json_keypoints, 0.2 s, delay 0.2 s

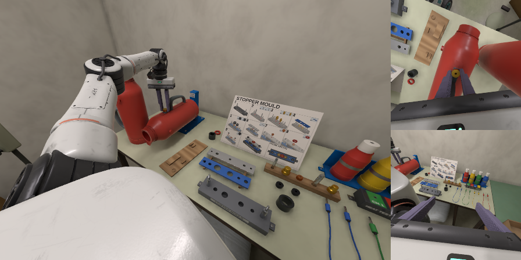R 164 -332 458, 71 46 -53, 52 -85 -4, 128. L 377 715 222, 0 0 -100, -76 65 0, 25. Base. Head 54 35. Camera 121 71 546, 48 66 -57, 81 -59 0
{"right": {"points": [79.0, -387.1, 521.9, 125.8, -268.7, 461.2, 202.9, -394.9, 455.1]}, "left": {"points": [377.8, 715.1, 342.3, 360.2, 729.4, 222.3, 394.2, 700.0, 222.3]}, "base": [0.0, 0.0, 0.000], "head": [0.943, 0.612]}

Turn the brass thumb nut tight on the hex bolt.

{"right": {"points": [79.4, -387.3, 521.8, 126.2, -268.9, 461.1, 203.2, -395.1, 454.9]}, "left": {"points": [377.2, 714.2, 342.3, 351.9, 729.1, 222.1, 403.8, 699.0, 222.5]}, "base": [-0.1, -0.1, 0.000], "head": [0.941, 0.611]}
